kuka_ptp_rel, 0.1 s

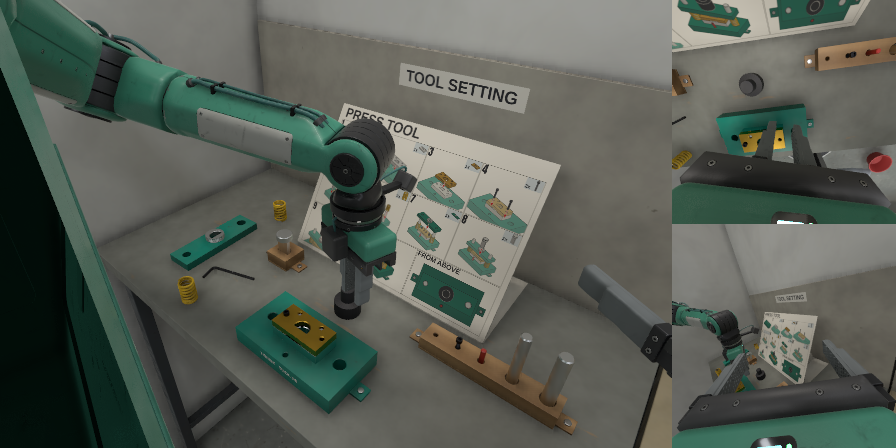R joints 6 15 -18 116 -102 50 -48, 527 -18 315, 40 92 -7, 92 -40 -5, 110. L joints 38 56 -66 118 56 -83 -126, 437 274 127, 0 -1 -100, -6 -100 1, 23. Torso joints 863. Base. Camera 150 -91 555, 47 68 -56, 82 -57 0

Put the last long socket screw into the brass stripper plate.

L: PTP_REL {A1 0.62, A2 -3.26, A3 0.99, A4 -2.47, A5 -0.22, A6 -1.80, A7 6.71}
